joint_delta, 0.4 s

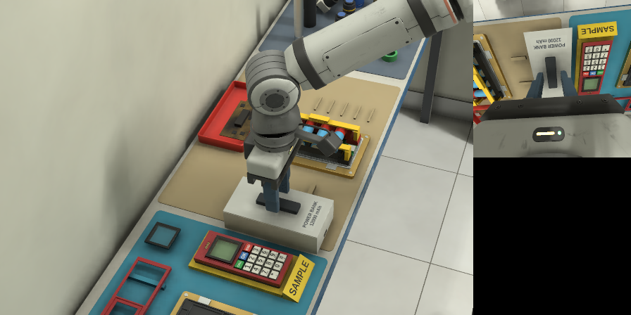R joints -22 35 82 0 63 27, 625 227 67, 0 0 -100, 9 100 0, 33. Torso joints 353. Camera 387 948 896, 28 -66 -70, -95 -32 -7

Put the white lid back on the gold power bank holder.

R502508503504493496500
